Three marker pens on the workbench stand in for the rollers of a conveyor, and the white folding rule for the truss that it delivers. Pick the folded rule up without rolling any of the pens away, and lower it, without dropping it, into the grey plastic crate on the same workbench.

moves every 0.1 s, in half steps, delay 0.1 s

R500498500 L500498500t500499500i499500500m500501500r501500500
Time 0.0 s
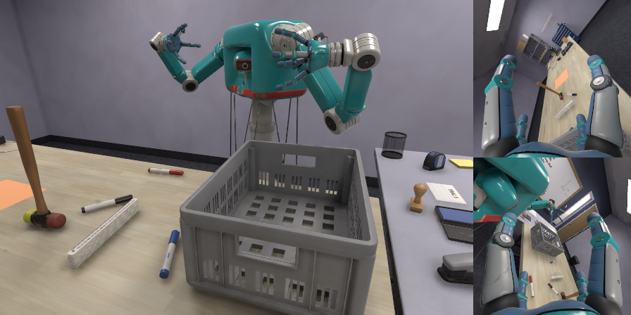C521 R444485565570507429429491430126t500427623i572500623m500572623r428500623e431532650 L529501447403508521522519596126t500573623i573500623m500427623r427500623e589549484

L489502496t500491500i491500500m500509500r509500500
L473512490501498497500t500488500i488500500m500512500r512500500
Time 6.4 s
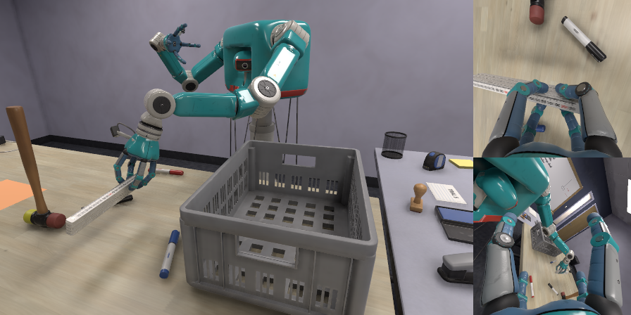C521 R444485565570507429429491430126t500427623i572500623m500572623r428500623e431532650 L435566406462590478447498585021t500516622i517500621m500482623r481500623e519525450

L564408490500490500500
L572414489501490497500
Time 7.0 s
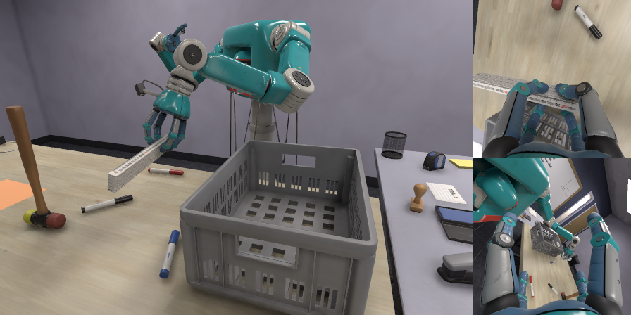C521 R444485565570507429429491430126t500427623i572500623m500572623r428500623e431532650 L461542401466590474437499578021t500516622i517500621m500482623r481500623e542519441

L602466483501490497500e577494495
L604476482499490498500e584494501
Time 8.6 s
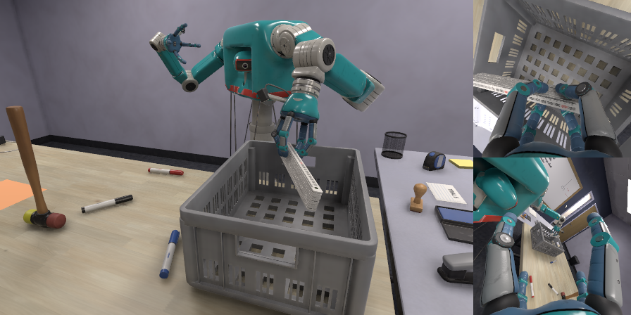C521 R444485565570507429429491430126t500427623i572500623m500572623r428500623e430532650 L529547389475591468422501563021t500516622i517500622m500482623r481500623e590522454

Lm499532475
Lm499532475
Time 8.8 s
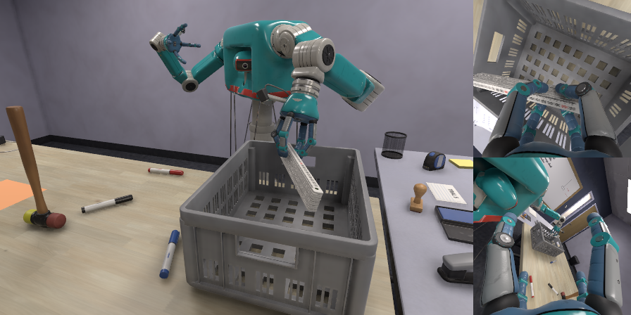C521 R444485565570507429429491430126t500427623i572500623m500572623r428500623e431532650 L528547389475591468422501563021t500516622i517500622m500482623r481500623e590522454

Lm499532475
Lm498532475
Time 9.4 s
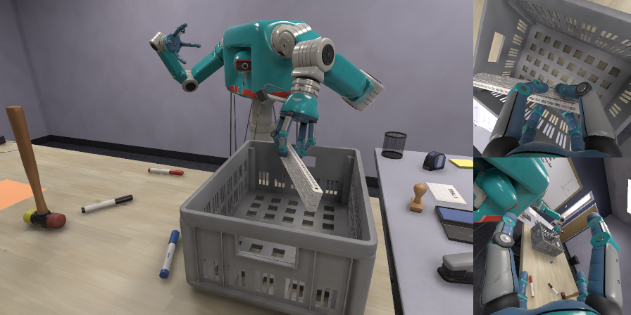C521 R444485565570507429429491430126t500427623i572500623m500572623r428500623e431532650 L528546389475591468422501563021t500516622i517500622m500482623r481500623e590522454

Lm498532474
L502506504499500498500i474499485m498532474
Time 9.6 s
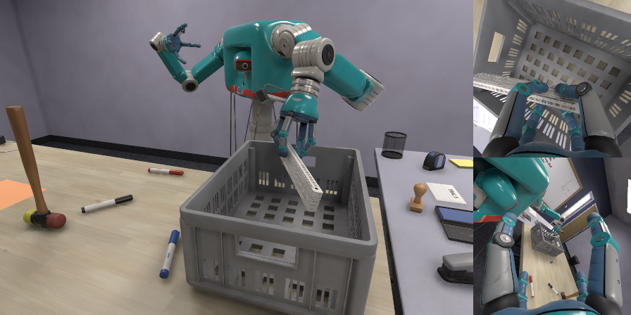C521 R444485565570507429429491430126t500427623i572500623m500572623r428500623e430532650 L528546389475591468422501563021t500516622i517500622m500482623r481500623e590522454

L504522509499500494500i474499485m498532474
L506542513498500486500i474499485m498532474
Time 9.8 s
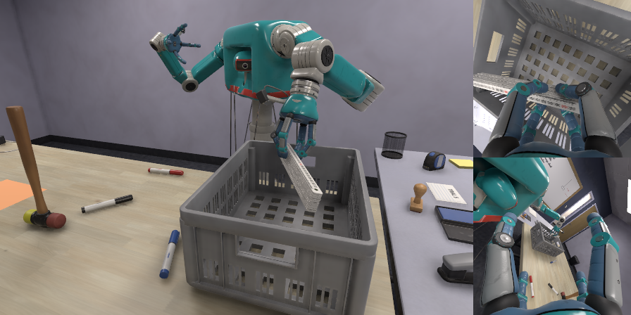C521 R444485565570507429429491430126t500427623i572500623m500572623r428500623e430532650 L529549390477592468422503563021t500516622i517500622m500482623r481500623e590523455

L508558516498500477500i474499485m498532474
L507566519501500473500m498532474e493510503
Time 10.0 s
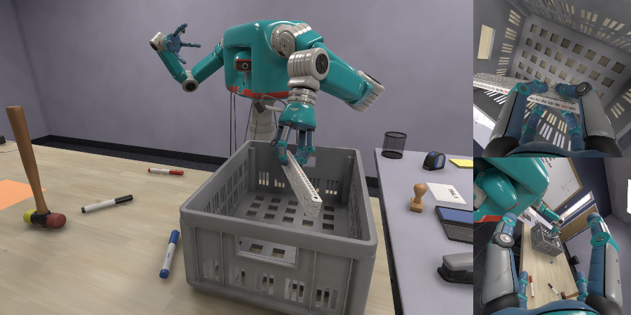C521 R444485565570507429429491430126t500427623i572500623m500572623r428500623e430532650 L530555392485593467423510563021t500516622i517500622m500482623r481500623e590523455

L506570517501500473500m498532474e487514501
L507570515499500478500m498532474e489518505
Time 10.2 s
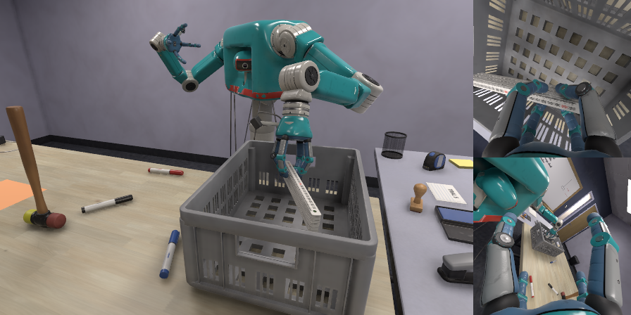C521 R444485565570507429429491430126t500427623i572500623m500572623r428500623e431532650 L530564394495594468424517563021t500516622i517500622m500482623r481500623e589525455

L506568513i474499486m498533474e495524513
L504564509i475499486m498533474
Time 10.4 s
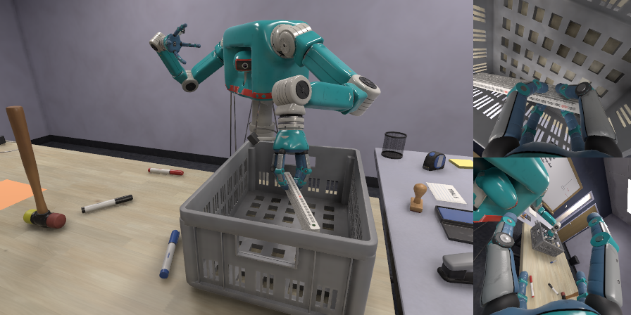C521 R444485565570507429429491430126t500427623i572500623m500572623r428500623e431532650 L531571395499594467425521563020t500516622i517500622m500482623r481500623e588527457

L505558506i474499486m498533474
L503550505i474499485m498532474r531499478
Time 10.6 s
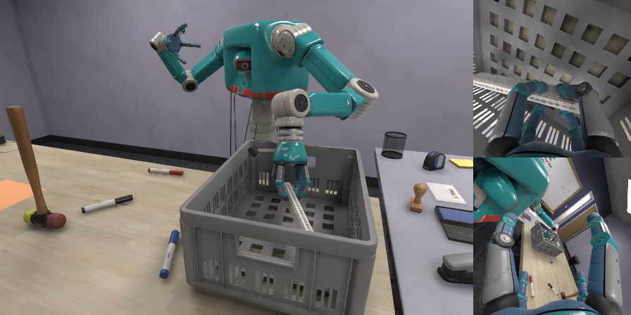C521 R444485565570507429429491430126t500427623i572500623m500572623r428500623e431532650 L532578395499594467425521563020t500516622i517500622m500482623r481500623e588530458

L502542504i474499485m498532474r531499478
L501534502i474499485m498533473r531499478
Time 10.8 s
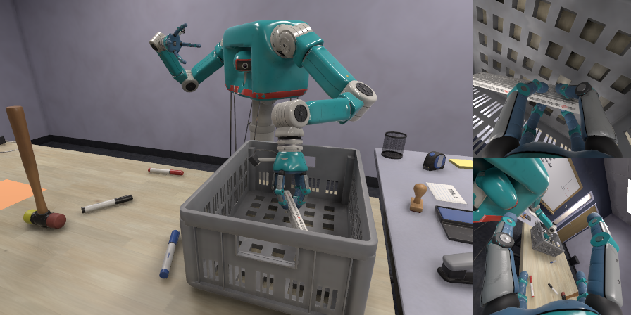C521 R444485565570507429429491430126t500427623i572500623m500572623r428500623e431532650 L532583396499594467425521563020t500516622i517500622m500482623r481500623e588531459

L501528502i474499485m498533473r531499478
L501522502i474499485m498533473r531499478e493514510
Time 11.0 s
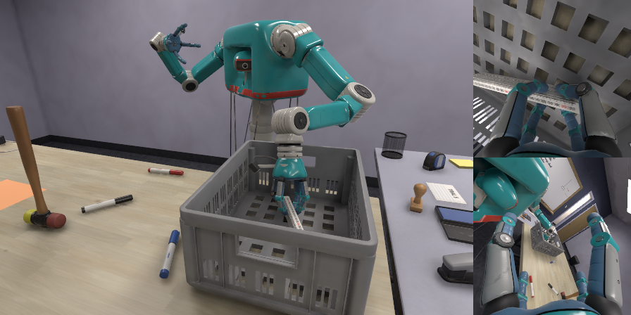C521 R444485565570507429429491430126t500427623i572500623m500572623r428500623e431532650 L532587396499594467425521563020t500516622i517500622m500482623r481500623e587532460

L501514502i474499485m498533473r531499478
L501506502i474499485m498532473
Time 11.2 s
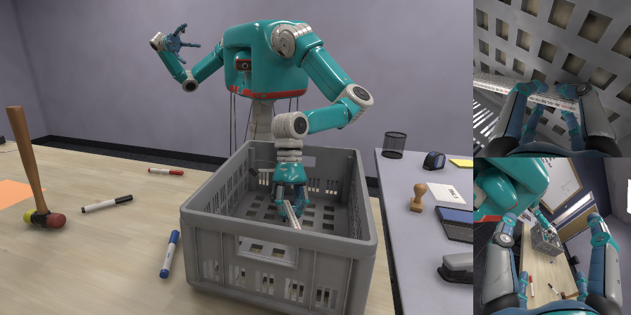C521 R444485565570507429429491430126t500427623i572500623m500572623r428500623e431531650 L532588396499594467425521563020t500516622i517500622m500482623r482500622e586534461

Lm498533474r531499479
Lm498533474r531499479
Lm498533474r531499479
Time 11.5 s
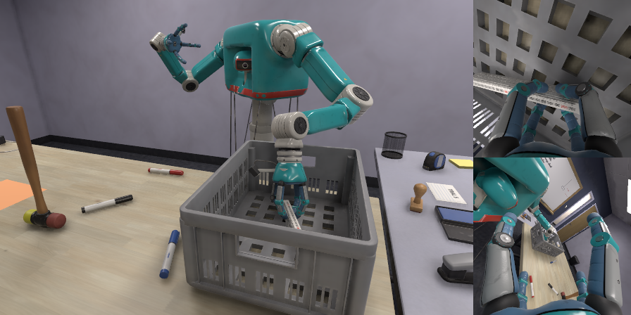C521 R444485566570507429429491430126t500427623i572500623m500572623r428500623e431531650 L532588396499594467425521563020t500516622i517500622m500482623r482500622e586534461

Li475499486m498533474r531499479
Lt500490495i486500494m498519489r517500491
Lt500499500i499500500m500501500r501500500
L503504501t500501500i501500500m500498500r499500500
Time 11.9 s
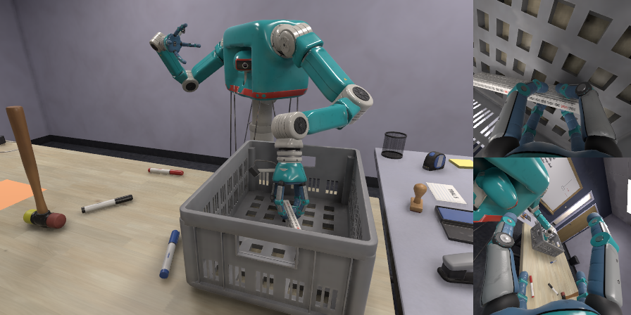C521 R444485566570507429429491430126t500427623i572500623m500572623r428500623e431532650 L532588396499594467425521563022t500517622i518500622m500482623r481500623e586534461

L503502501t500503500i503500500m500497500r497500500
L503500501t500504500i504500500m500497500r497500500
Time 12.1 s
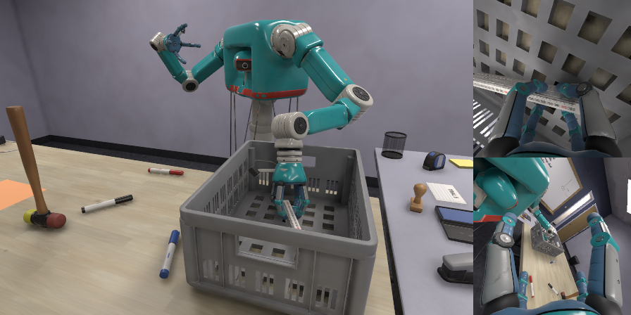C521 R444485565570507429429491430126t500427623i572500623m500572623r428500623e431532650 L532588396499594467425521563025t500518622i519500622m500480623r480500623e586534461

L503498501t500509500i509500500m500492500r492500500
L503490501t500519500i519500500m500481499r482500499
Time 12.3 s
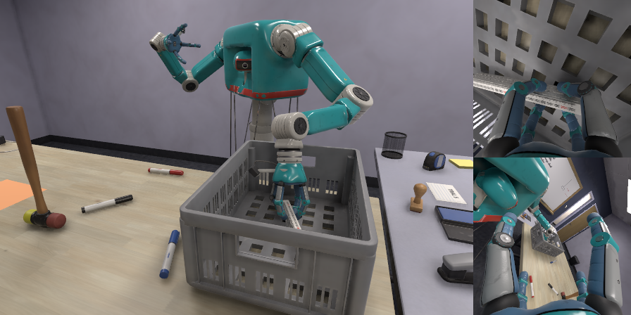C521 R444485565570507429429491430126t500427623i572500623m500572623r428500623e431532650 L532589396499594467425521563031t500522622i522500622m500477623r477500623e587534461

L501478502t500525501i524500501m500476500r476500500
L501464502t500522501i523500500m500477500r478500500
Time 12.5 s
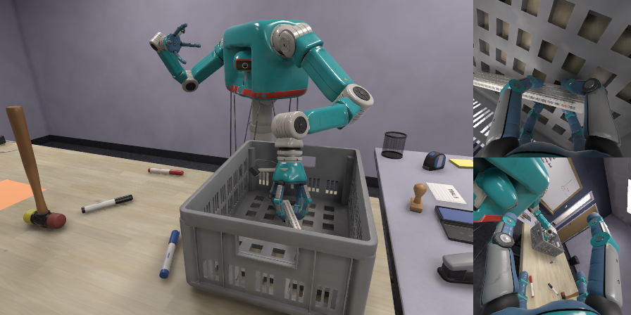C521 R444485565570507429429491430126t500427623i572500623m500572623r428500623e431531650 L532587396499594467425521563058t500536623i535500623m500465623r465500623e587533460

L501448502i515500500
L501428502m500493500e509478487
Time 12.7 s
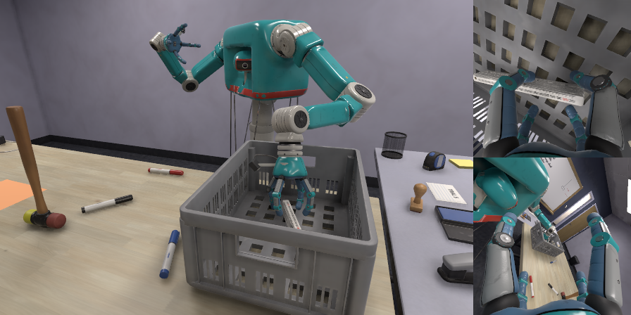C521 R444485565570507429429491430126t500427623i572500623m500572623r428500623e431531650 L532581396499594467425521563081t500548623i547500623m500453623r454500623e588531459

L502412504i503500500r497500500e510474484
L503402505e509466481
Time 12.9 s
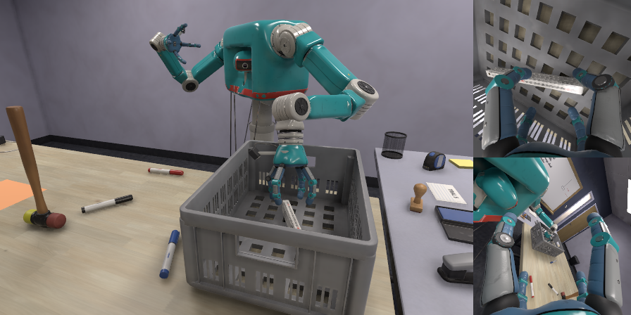C521 R444485565570507429429491430126t500427623i572500623m500572623r428500623e430532650 L532572397499594467425521563085t500549623i549500623m500451623r451500623e589528458

L502398508e508462479
L500394509e505460478
